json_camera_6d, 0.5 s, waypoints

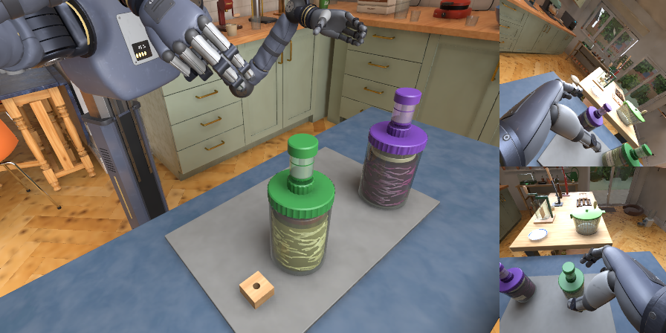R -25 -141 424, 62 51 60, 32 53 -79, 75, tips 15 2 125, 24 91 125, 6 92 125, -10 41 66, -21 39 60. L 232 -351 763, -9 73 -68, -99 -2 11, 96, tips 15 12 123, 21 -106 124, 4 -106 125, -13 -107 122, -28 -104 102. Base. Camera 498, -6 -81 -58
{"right": {"position": [-0.025, -0.141, 0.424], "rotation": [0.713, -0.682, -0.164, 0.323, 0.527, -0.786], "gripper": 0.075, "thumb": [0.015, 0.002, 0.125], "index": [0.024, 0.091, 0.125], "middle": [0.006, 0.092, 0.125], "ring": [-0.010, 0.041, 0.066], "little": [-0.021, 0.039, 0.060]}, "left": {"position": [0.232, -0.351, 0.763], "rotation": [-0.064, -0.685, -0.725, -0.994, -0.023, 0.109], "gripper": 0.096, "thumb": [0.015, 0.012, 0.123], "index": [0.021, -0.106, 0.124], "middle": [0.004, -0.106, 0.125], "ring": [-0.013, -0.107, 0.122], "little": [-0.028, -0.104, 0.102]}, "base": [0.000, 0.000, 0.000]}

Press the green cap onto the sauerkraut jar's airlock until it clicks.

{"done": true}
